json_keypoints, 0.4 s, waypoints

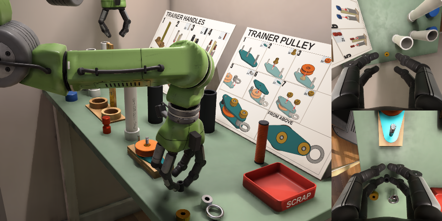R 419 -179 33, -5 11 -99, 89 45 0, 3, tips 18 -10 145, 18 9 144, -18 13 145, -18 -14 146. L 286 592 193, 1 -4 -100, -98 -20 0, 36, tips 18 26 147, 18 -26 147, -18 -26 147, -18 26 147. Base. Camera 325 -807 455, 10 92 -39, 99 -11 0
{"right": {"points": [425.5, -192.6, 152.4, 409.0, -184.3, 33.3, 429.4, -174.0, 33.4], "thumb": [18.1, -9.8, 144.9], "index": [18.4, 9.0, 144.2], "middle": [-18.4, 12.8, 145.5], "ring": [-18.4, -13.9, 145.9]}, "left": {"points": [285.0, 597.4, 313.2, 258.7, 586.6, 193.3, 313.3, 597.9, 193.3], "thumb": [18.4, 25.9, 146.9], "index": [18.4, -25.9, 146.6], "middle": [-18.4, -26.3, 146.9], "ring": [-18.4, 26.1, 146.8]}, "base": [0.0, 0.0, 0.000]}

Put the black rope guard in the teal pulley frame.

{"right": {"points": [385.1, -135.9, 221.8, 367.6, -131.3, 102.7, 382.6, -117.7, 102.7], "thumb": [18.1, -8.7, 144.9], "index": [18.4, 7.2, 143.7], "middle": [-18.4, 7.6, 144.1], "ring": [-18.4, -8.4, 144.0]}, "left": {"points": [284.8, 597.5, 313.2, 258.4, 586.7, 193.3, 313.3, 598.0, 193.3], "thumb": [18.4, 25.8, 147.1], "index": [18.4, -26.2, 146.7], "middle": [-18.4, -26.2, 147.0]}, "base": [-0.1, -0.2, 0.000]}
